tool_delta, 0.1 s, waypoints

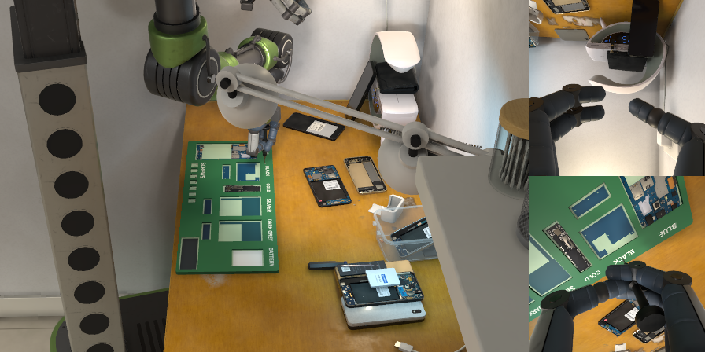R -1 983 1455, 5 99 14, 40 -15 90, 0, tips 0 4 125, 12 -2 128, -12 3 128. L 98 752 1655, 77 64 -8, 8 4 100, 24, tips 0 21 130, 12 -20 130, -12 -20 130. Base. Camera 1054, 0 58 81, 100 0 0

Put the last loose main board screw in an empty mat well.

R597463492503496521500t500514487i500486490m500489492 L500500500500500500501t500500500i500500500m500500500 B500500500
